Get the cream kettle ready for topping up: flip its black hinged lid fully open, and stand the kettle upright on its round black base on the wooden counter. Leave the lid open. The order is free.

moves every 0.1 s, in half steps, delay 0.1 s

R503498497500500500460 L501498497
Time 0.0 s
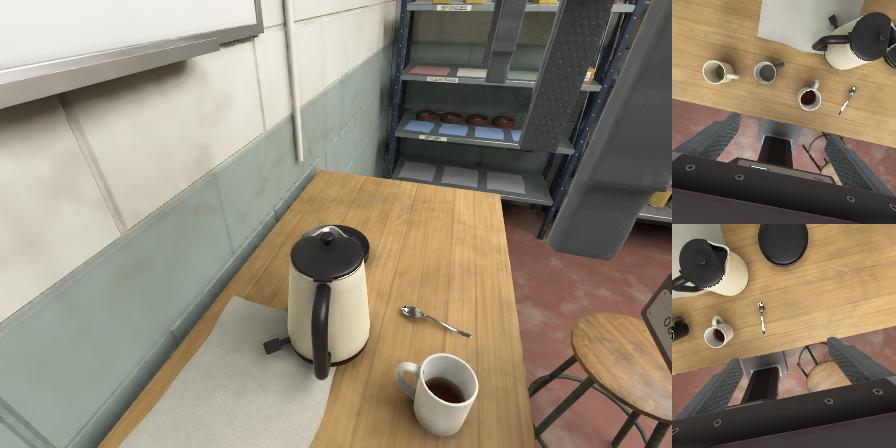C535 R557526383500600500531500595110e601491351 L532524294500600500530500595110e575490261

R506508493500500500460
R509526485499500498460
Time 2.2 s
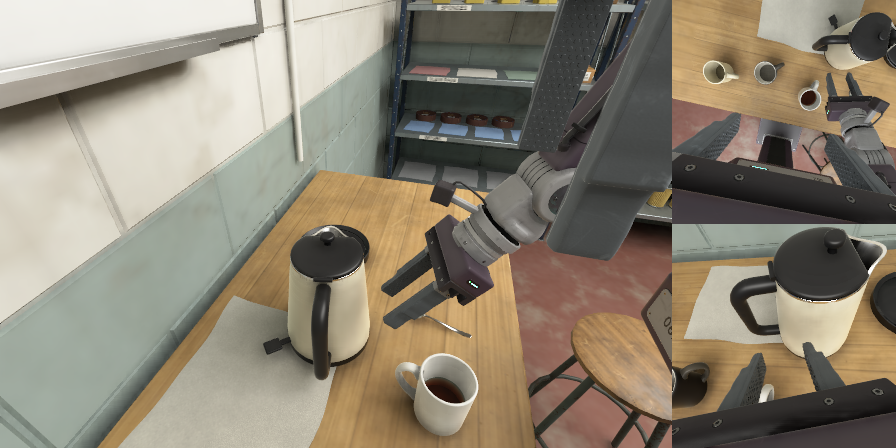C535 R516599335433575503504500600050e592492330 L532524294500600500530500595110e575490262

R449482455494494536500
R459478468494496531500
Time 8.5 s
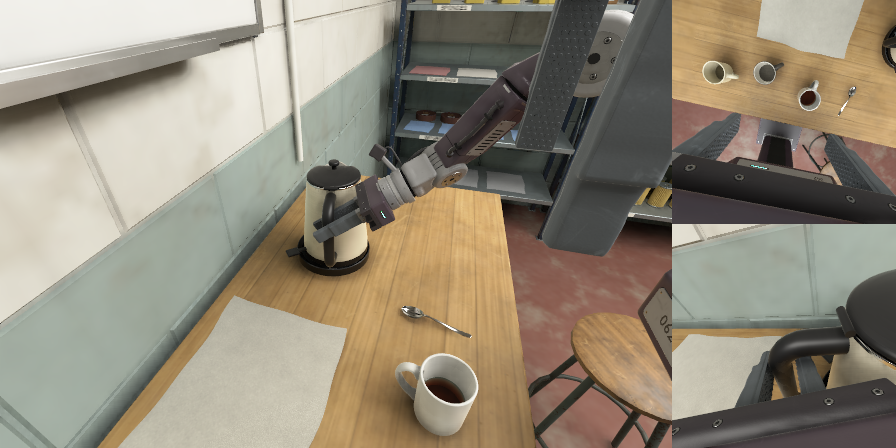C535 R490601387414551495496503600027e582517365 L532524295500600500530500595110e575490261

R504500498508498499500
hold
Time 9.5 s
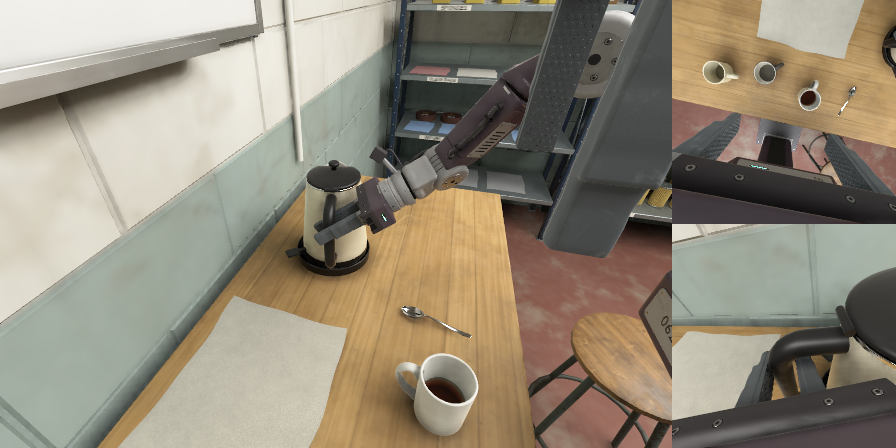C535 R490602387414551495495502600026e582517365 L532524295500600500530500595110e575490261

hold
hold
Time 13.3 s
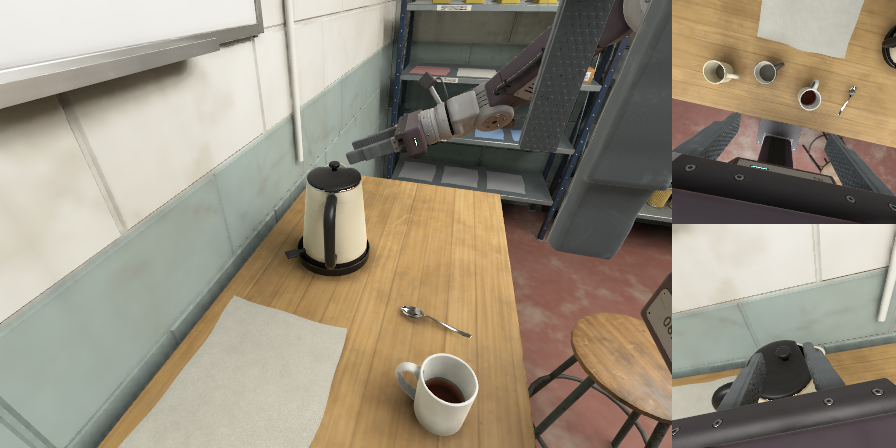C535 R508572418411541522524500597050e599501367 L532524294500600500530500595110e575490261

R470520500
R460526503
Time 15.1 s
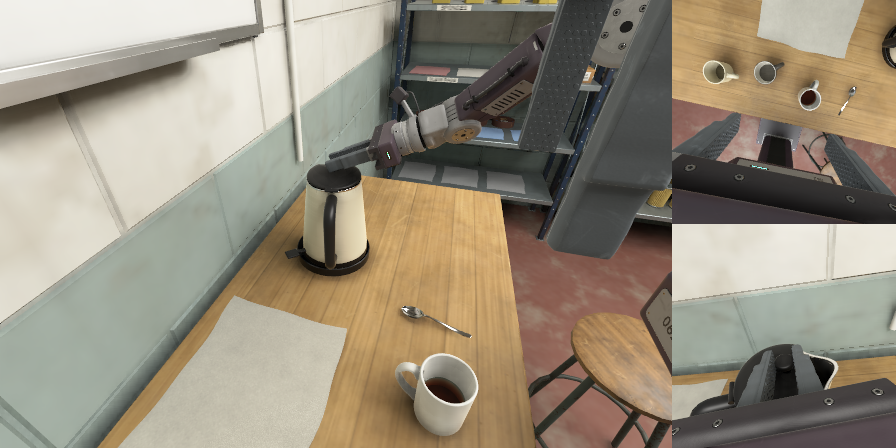C535 R496577419411541522519488597024e592509369 L532524294500600500530500595110e575490261

R502476484532484492500
R502478484533484492500
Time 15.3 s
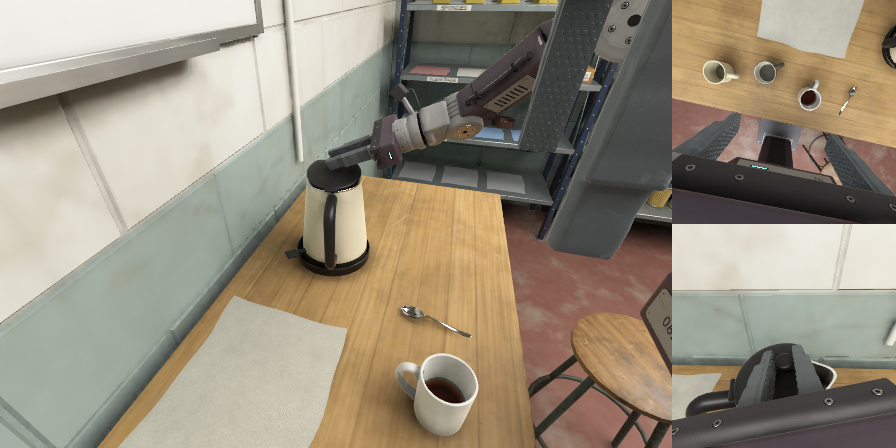C535 R496575418412541522513476596024e592507367 L532524294500600500530500595110e575490261

R501480482534484493500
R501480482532484494500
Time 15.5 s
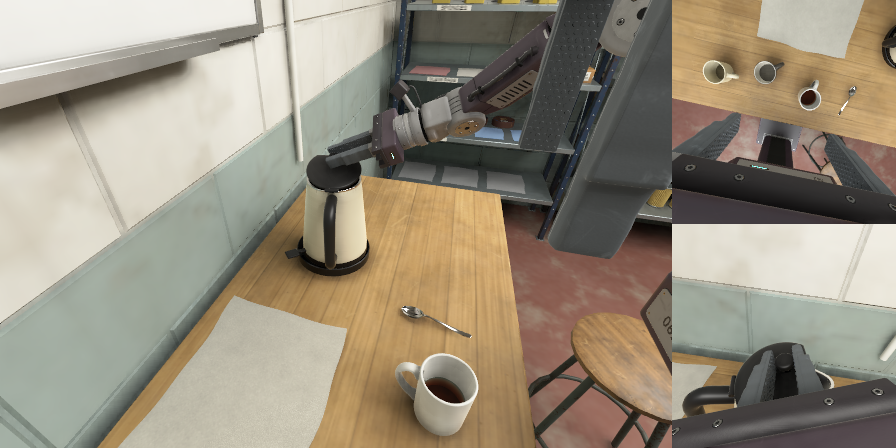C535 R496573417412541523507463593024e593505366 L532524294500600500530500595110e575490261

R500482480532484492500
R499482478533484492500
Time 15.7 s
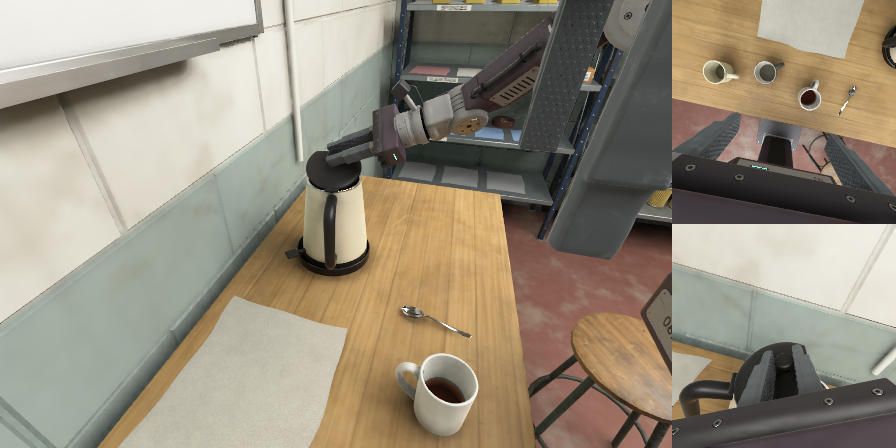C535 R496571415411541523501452588024e593504365 L532524294500600500530500595110e575490261

R501484478533482492500
R500486476532482492500
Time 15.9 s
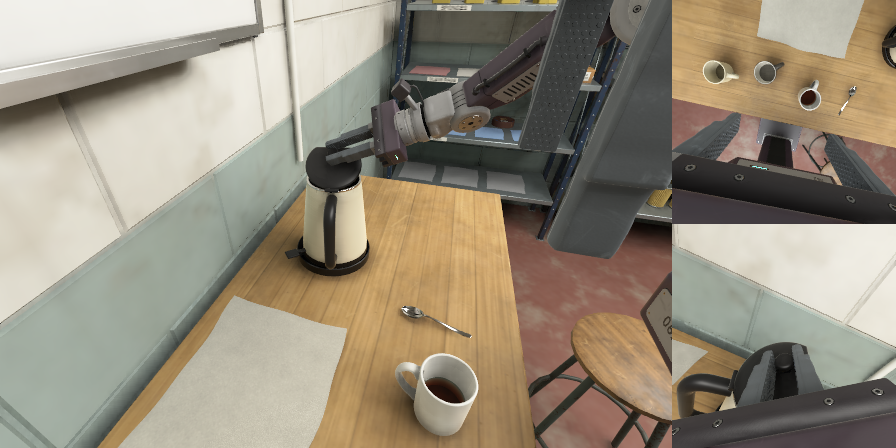C535 R496570413411541522493441581024e594503363 L532524295500600500530500595110e575490261

R500486476532484492500
R499488474532484492500
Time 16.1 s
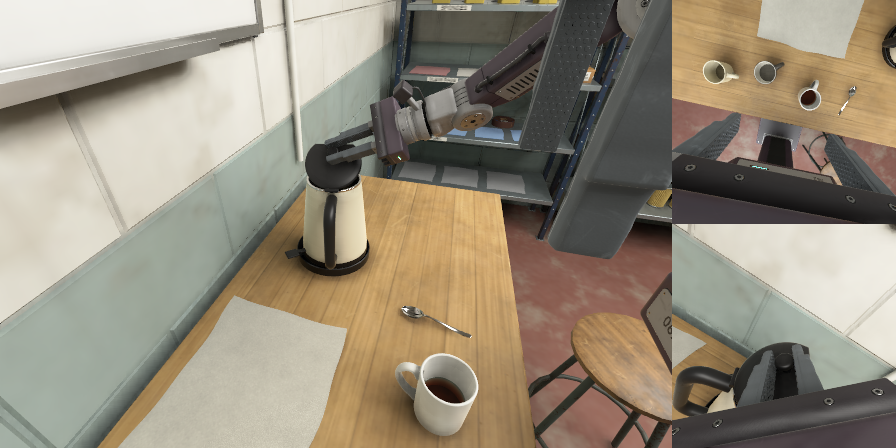C535 R496568411411540522487432572024e594501362 L532524295500600500530500595110e575490261

R501490473532484492500
R500492471532484492500
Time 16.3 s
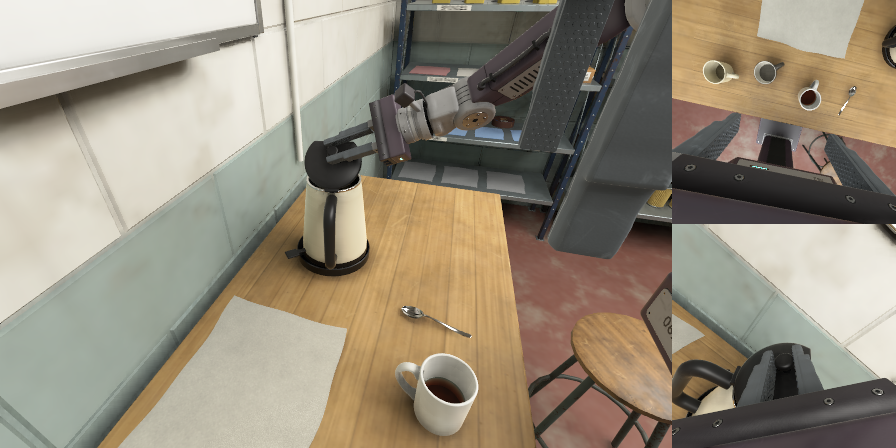C535 R496567408411540522482424563024e594500360 L532524294500600500530500595110e575490261

R500494471533484490500
R500496471533484490500
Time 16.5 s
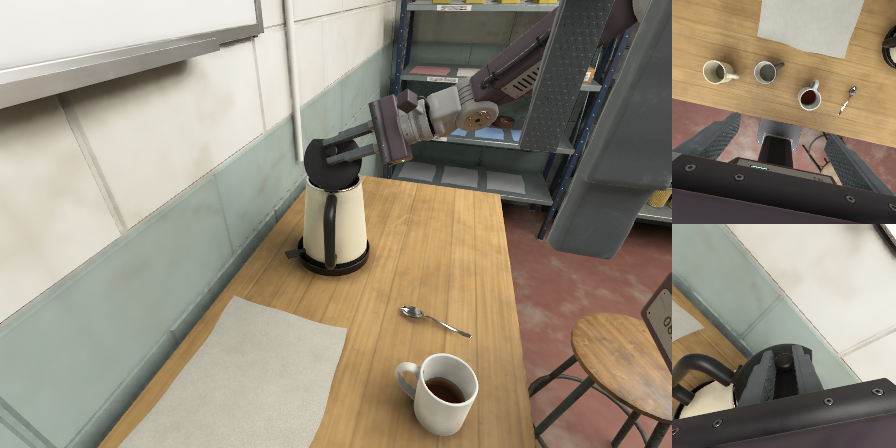C535 R496566406411540522476418552024e595499359 L532524294500600500530500595110e575490261

R500498471532484492500
R498500470532484492500
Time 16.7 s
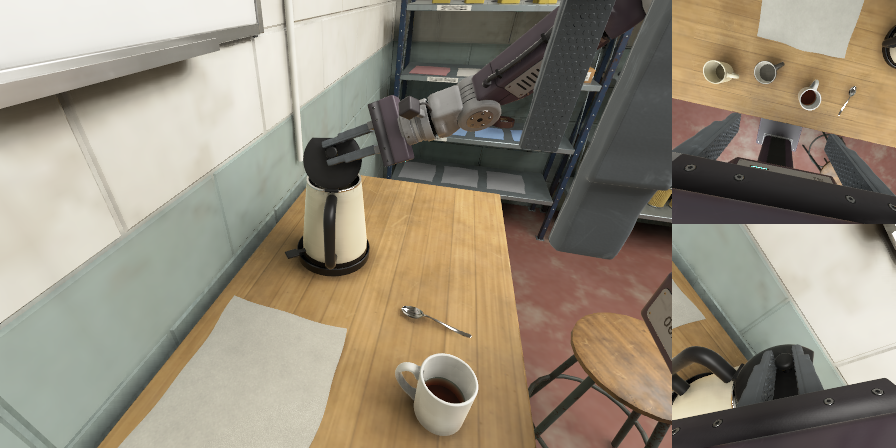C535 R495566403411540522471413539024e595498357 L532524294500600500530500595110e575490261

R499502472531486491500
R499504474526486490500
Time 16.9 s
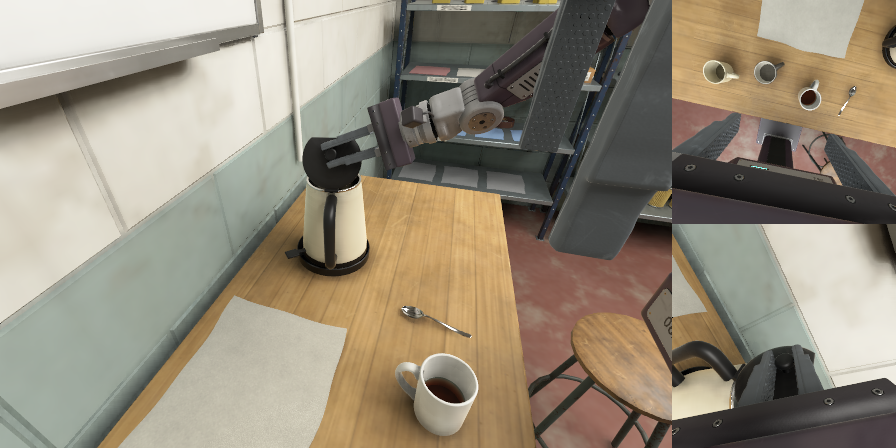C535 R495566400411540523466410527024e595497356 L532524294500600500530500595110e575490262

R499504478519490494500
R500504485514492496500
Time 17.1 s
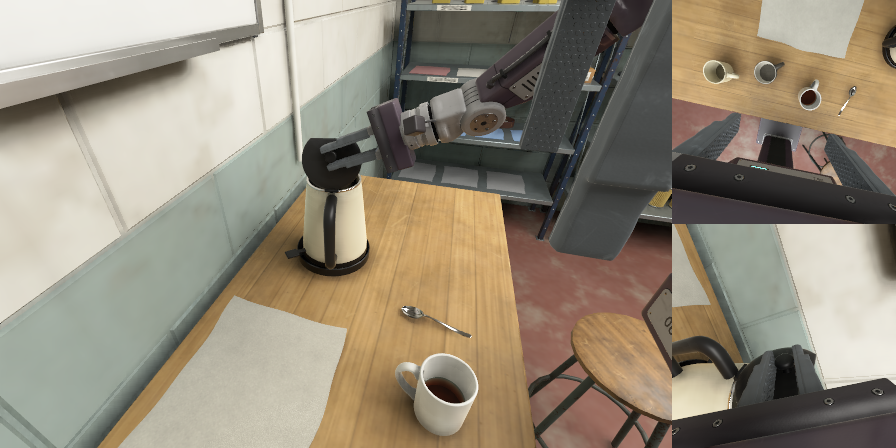C535 R495566398411540522463409518024e595497355 L532524294500600500530500595110e575490262

hold
hold
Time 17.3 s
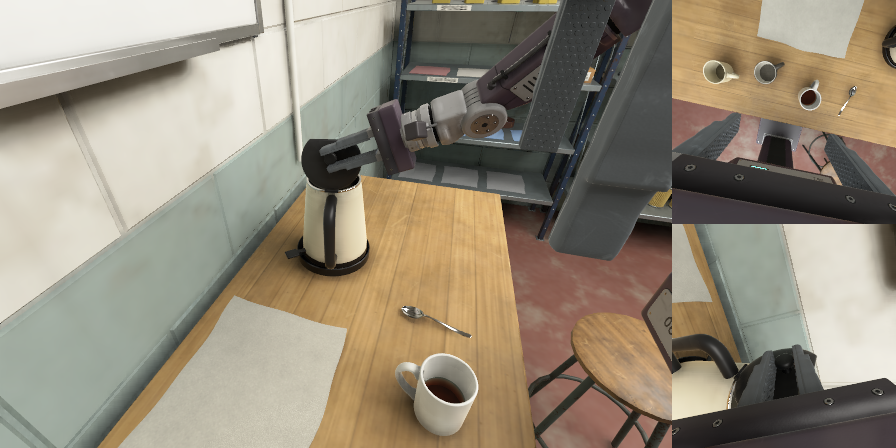C535 R495566397411540522462409515024e595497355 L532524294500600500530500595110e575490262

hold
R500502496501500497500
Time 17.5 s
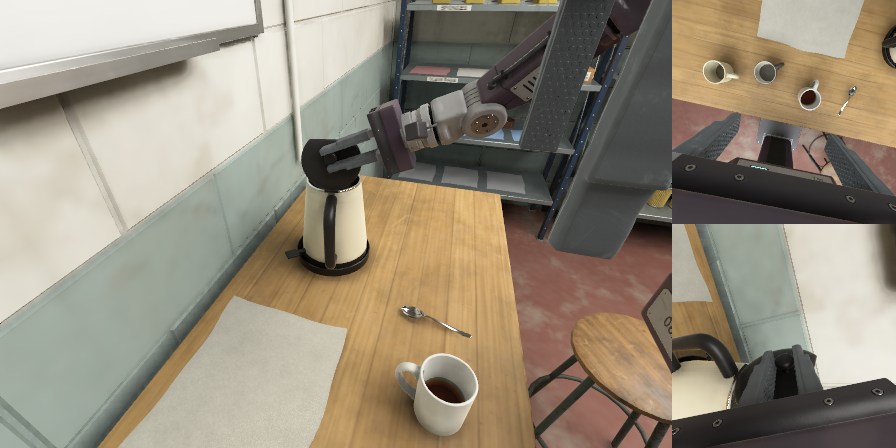C535 R495566398411540522462409515023e595497355 L532524294500600500530500595110e575490262

hold
hold
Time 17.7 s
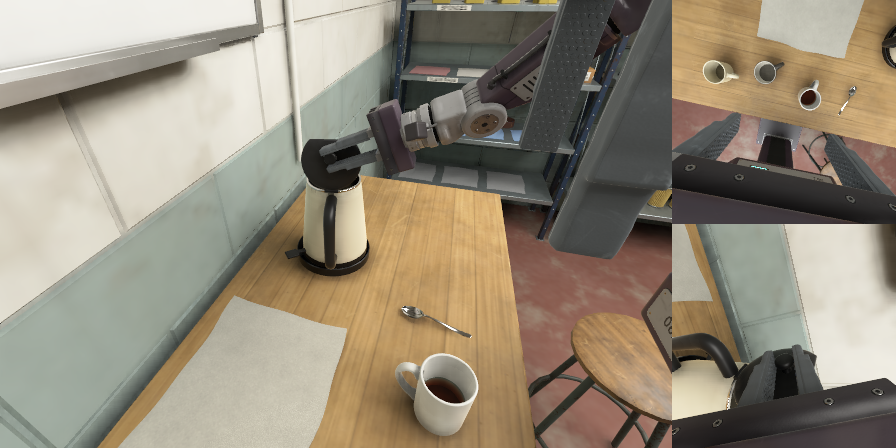C535 R495566397411540522462409514023e595497354 L532524294500600500530500595110e575490262

R501498497500500500500
hold
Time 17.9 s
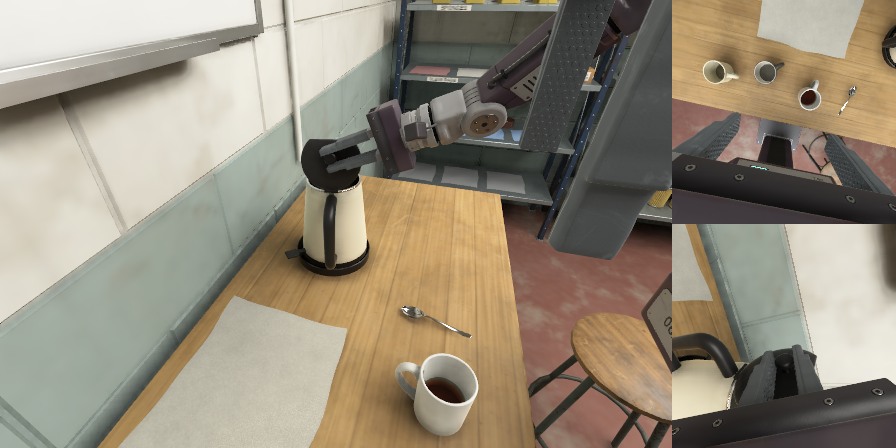C535 R495566397411540522462409514023e595497354 L532524294500600500530500595110e575490261

hold
hold
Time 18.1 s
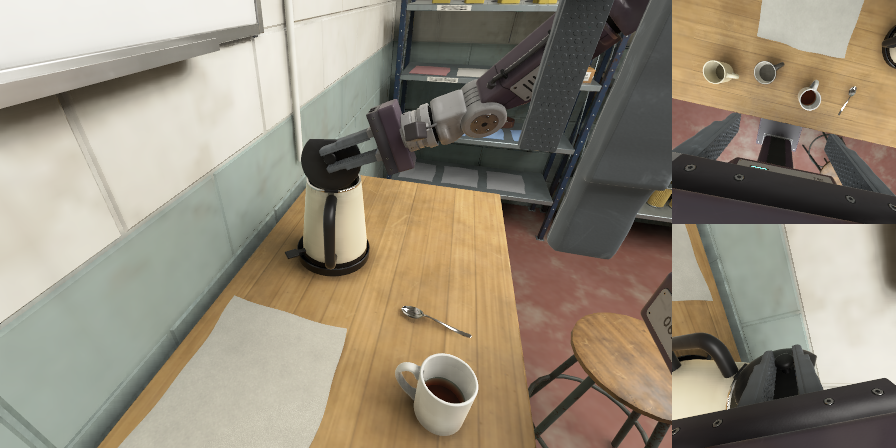C535 R495566398411541522462409514023e595496354 L532524295500600500530500595110e575490262

hold
hold
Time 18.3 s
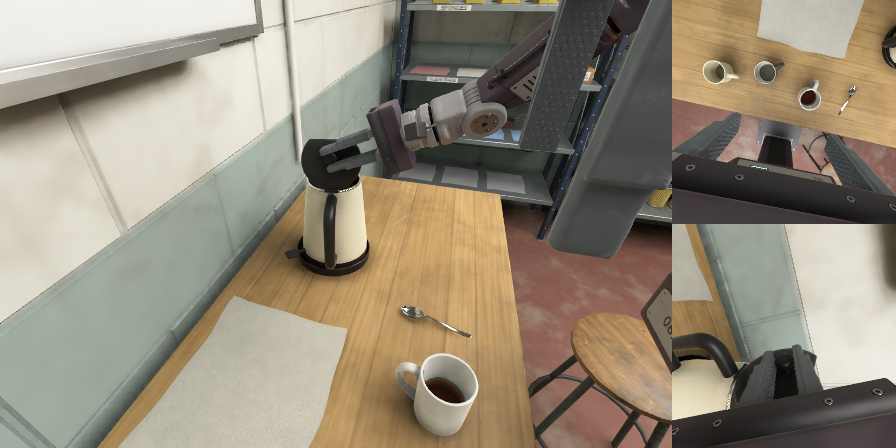C535 R495566398411540522462409514023e595496354 L532524295500600500530500595110e575490261

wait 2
R501498497500500500537
hold
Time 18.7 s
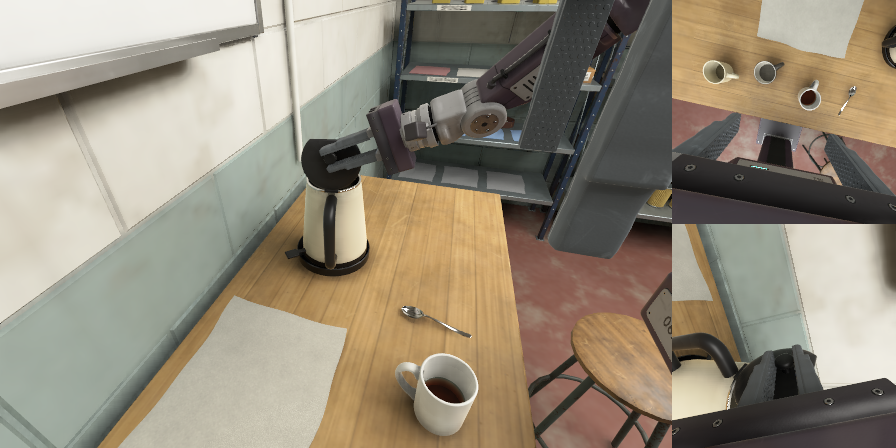C535 R495566398411541522462409515023e595496354 L532524295500600500530500595110e575490261

hold
hold
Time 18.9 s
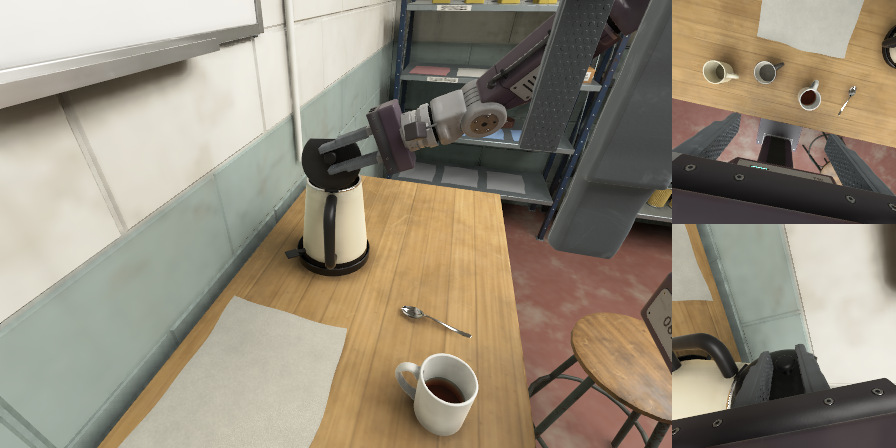C535 R495566397411541522462409515060e595497354 L532524294500600500530500595110e575490261

R503496497
R513494494
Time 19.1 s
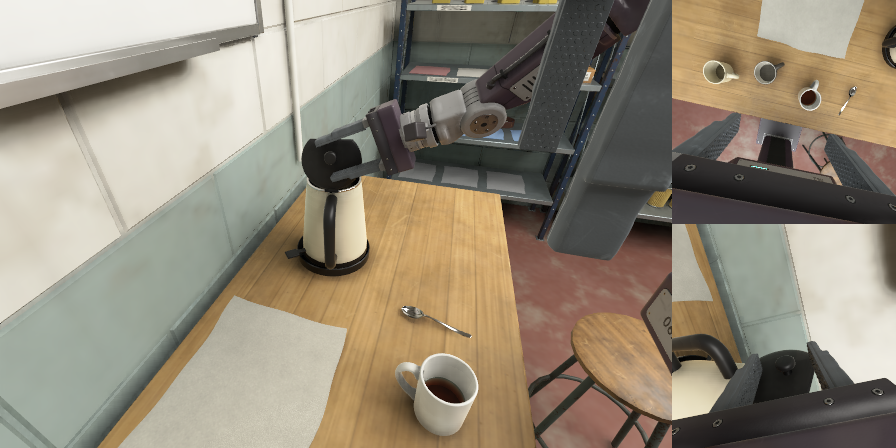C535 R495566397411541522462409515060e595496354 L532524294500600500530500595110e575490261

R526490489
R542480481
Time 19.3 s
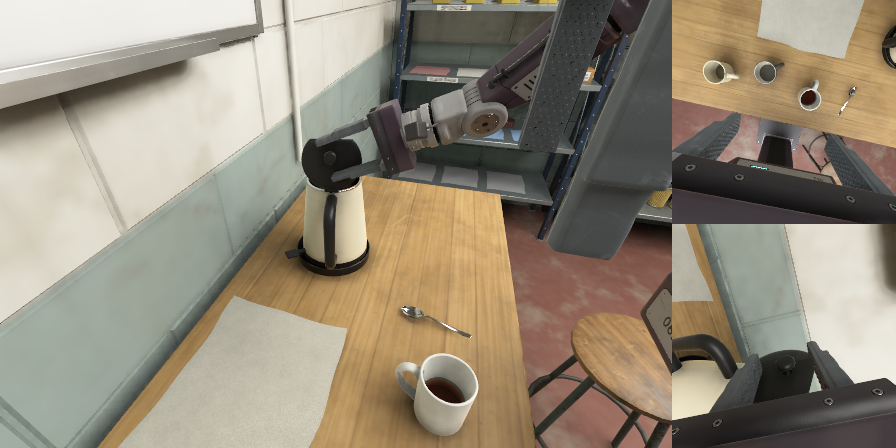C535 R496566397411541522462409515060e597495353 L532524294500600500530500595110e575490261

R557470475
R568462470
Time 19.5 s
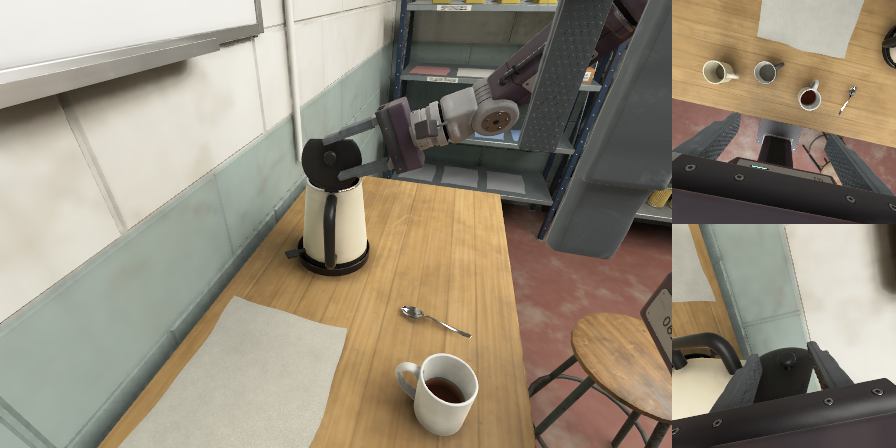C535 R501564395411540522462409515060e601491351 L532524295500600500530500595110e575490261

R572456466
R569456467
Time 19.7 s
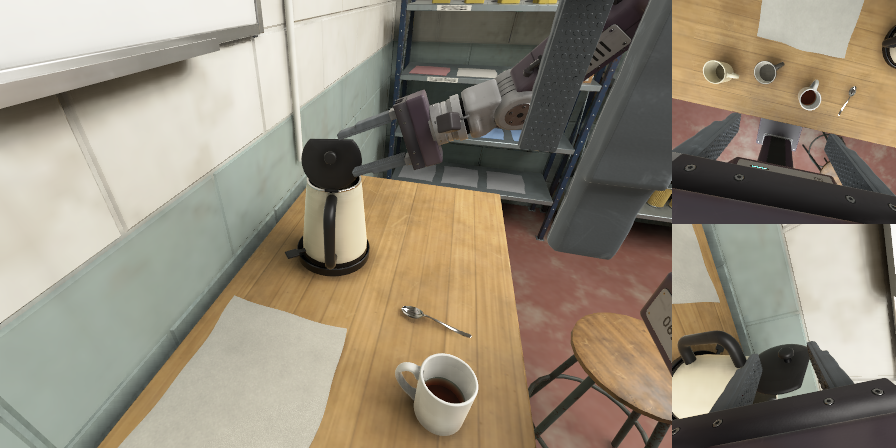C535 R509559391411540523462409514060e608487347 L532524294500600500530500595110e575490261

R558462472
R543472479
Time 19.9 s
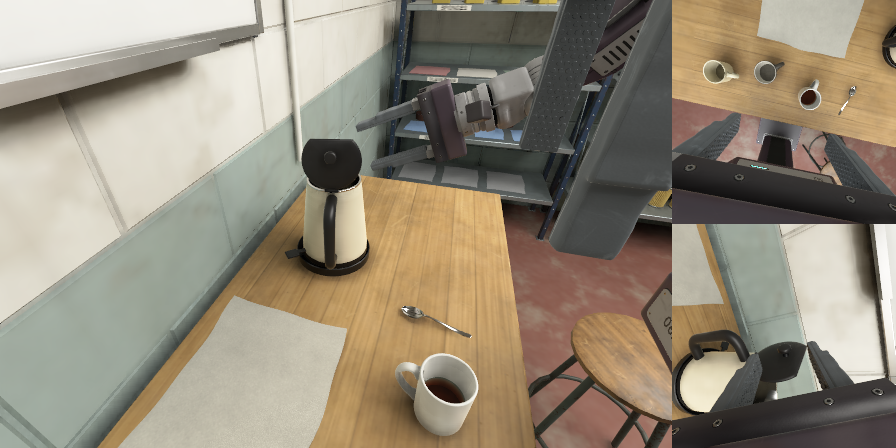C535 R516555388411540523462409514060e614483343 L533524294500600500530500595110e575490262

R528482485
R516490491
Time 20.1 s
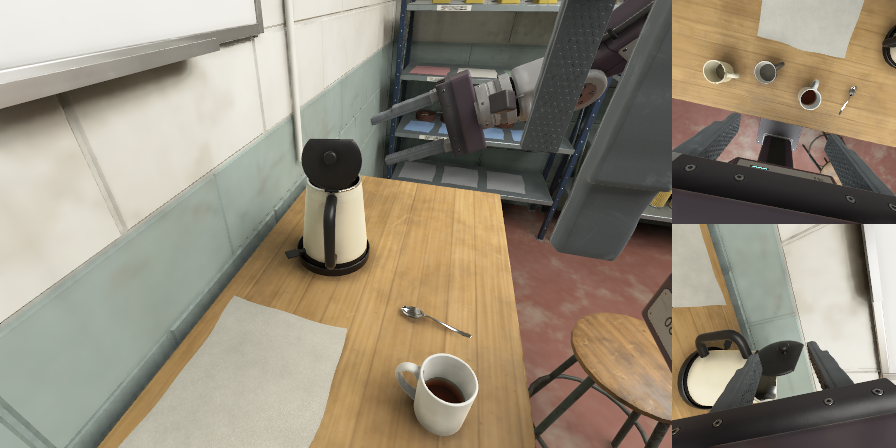C535 R520552386411540523462409514060e618482340 L532524294500600500530500595110e575490262

hold
hold
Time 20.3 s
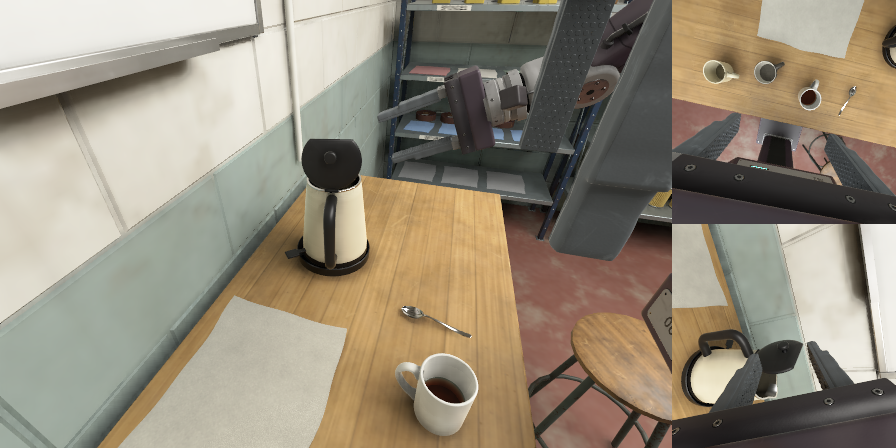C535 R521551386411540522462409514060e619482340 L532524294500600500530500595110e575490262

R502498499
hold
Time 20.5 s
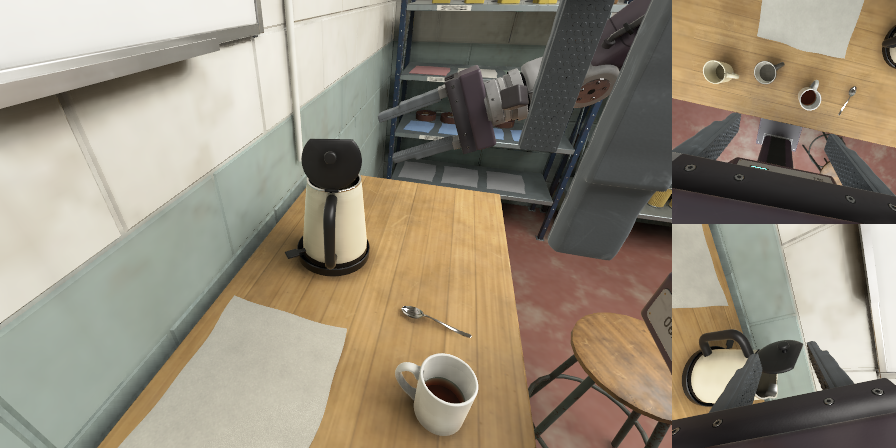C535 R521552386411541522462409514060e619482340 L532524294500600500530500595110e575490262

hold
hold
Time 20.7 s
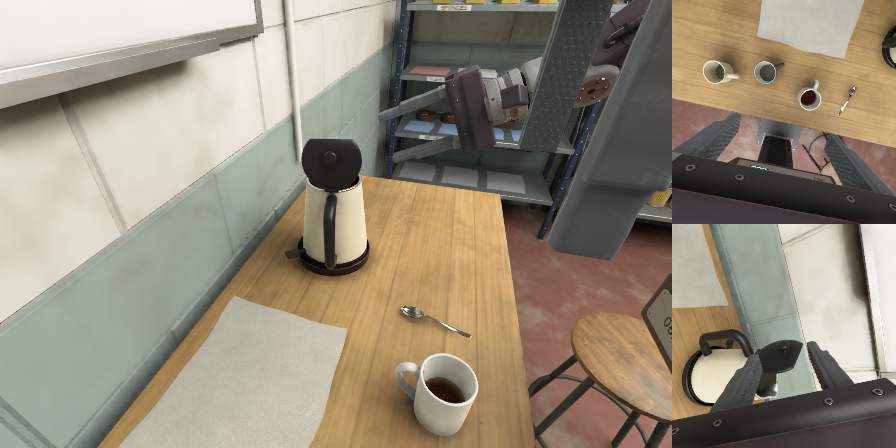C535 R521551386411541522462409515060e619482340 L532524294500600500530500595110e575490262

hold
hold
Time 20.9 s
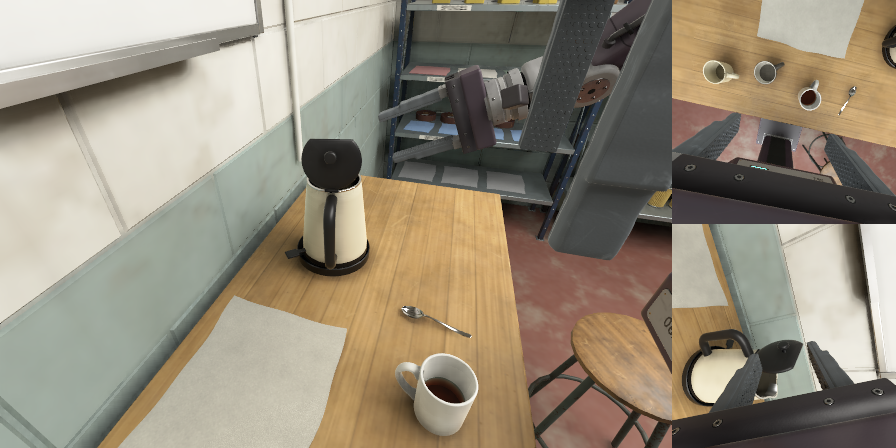C535 R521551386411541522462409515060e619482340 L532524294500600500530500595110e575490262

hold
hold
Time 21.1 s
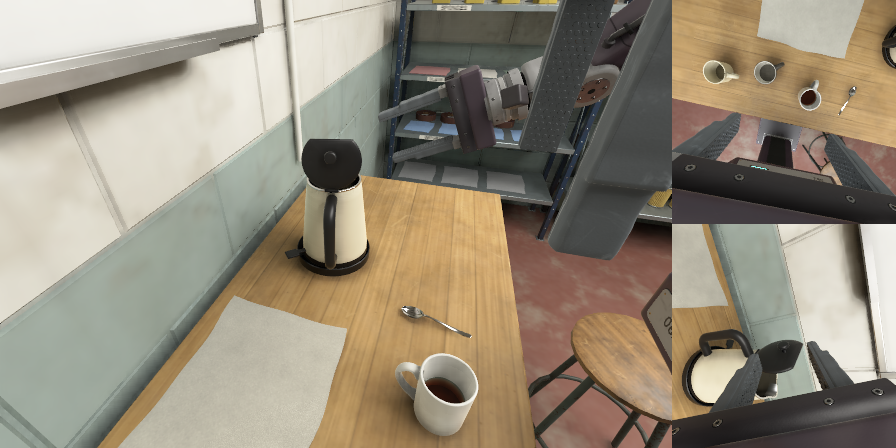C535 R521551386411541522462409515060e619482340 L532524294500600500530500595110e575490262

hold
hold
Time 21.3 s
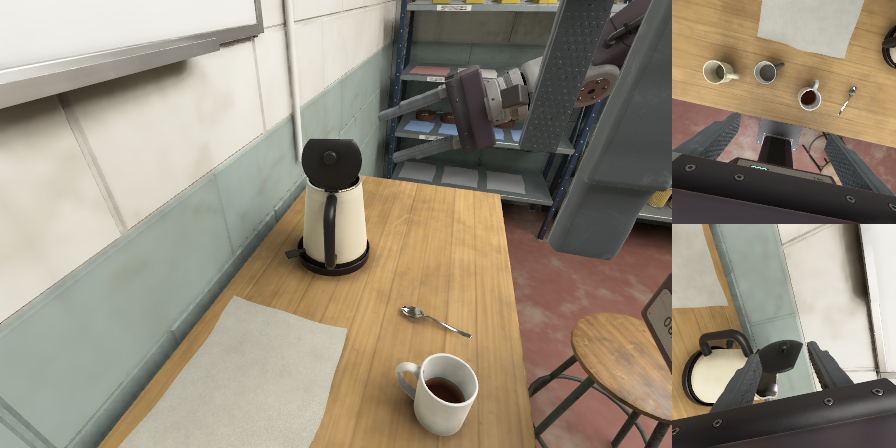C535 R521551386411541522462409515060e619482340 L532524294500600500530500595110e575490262

done
